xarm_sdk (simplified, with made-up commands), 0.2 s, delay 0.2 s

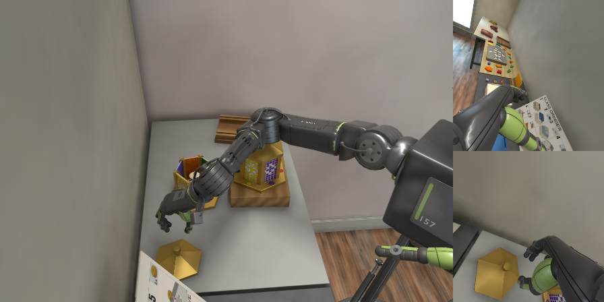R 431 -531 119, -2 -2 -100, 53 -85 1, 38, tips 15 20 125, 24 73 126, 7 74 125, -10 41 66, -22 39 60. L 459 3 476, 60 -71 -38, -71 -69 16, 96, tips 15 12 123, 21 -106 124, 4 -106 125, -13 -107 122, -28 -104 102. Base. Camera 832 53 985, -54 -54 -65, -71 71 0
right.set_servo_cartesian([430.8, -530.9, 118.6, 179.6, 1.9, 32.1])
right.set_gripper_position(337)
right.move_thumb(14.6, 20.4, 124.7)
right.move_index(23.9, 73.4, 125.6)
right.move_middle(6.6, 73.6, 125.4)
right.move_ring(-9.6, 40.7, 66.3)
right.move_little(-21.7, 39.4, 59.7)
left.set_servo_cartesian([458.7, 3.3, 476.5, 157.0, -65.8, -24.7])
left.set_gripper_position(850)
left.move_thumb(15.0, 12.0, 123.1)
left.move_index(21.1, -105.7, 124.2)
left.move_middle(4.0, -106.2, 125.3)
left.move_ring(-12.6, -106.9, 121.5)
left.move_little(-28.2, -104.4, 102.2)
base.move(0.0, 0.0, 0.0)

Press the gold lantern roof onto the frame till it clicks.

right.set_servo_cartesian([431.7, -533.1, 116.8, 179.6, 2.0, 32.1])
right.set_gripper_position(341)
right.move_thumb(14.5, 20.5, 124.7)
right.move_index(23.9, 73.7, 125.7)
right.move_little(-21.4, 39.4, 59.0)
left.set_servo_cartesian([459.8, 0.2, 476.3, 157.3, -65.8, -24.9])
base.move(0.1, 0.0, 0.0)
